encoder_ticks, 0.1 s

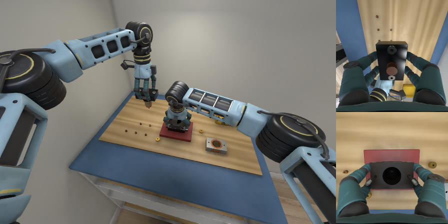R joints 87 5 -89 71 -111 84 -19, 568 29 936, 31 -3 -95, -8 -100 0, 82, tips 19 -49 131, 19 49 132, -19 49 132, -19 -50 131. L joints 114 23 -106 59 -68 96 29, 581 174 1086, 0 0 -100, 100 -8 0, 49, tips 19 32 130, 19 -33 131, -19 -33 131, -19 33 131. Torso joints 678. Base. Camera 139 14 1385, 74 11 -67, 15 -99 0
3033,2103,1038,2851,789,3001,1836,82,19,-49,131,19,49,132,-19,49,132,-19,-50,131,3342,2314,847,2723,1270,3144,2381,49,19,32,130,19,-33,131,-19,-33,131,-19,33,131,678,0,0,2048

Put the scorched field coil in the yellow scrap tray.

3039,2106,1041,2857,793,3007,1837,66,19,-18,128,19,4,124,-19,3,123,-19,-4,123,3344,2315,847,2724,1270,3145,2383,35,19,12,125,19,-1,120,-19,-1,121,-19,3,121,678,0,0,2048
